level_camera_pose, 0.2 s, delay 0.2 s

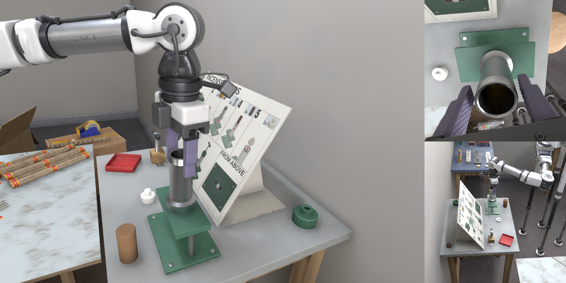R -47 233 408, 0 100 0, 55 0 -84, 56. Base. Camera 1192, 2 42 91, 100 -5 0
R488558352500600500555500416056 B500500500

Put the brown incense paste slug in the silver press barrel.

R486550350499600503561503421056
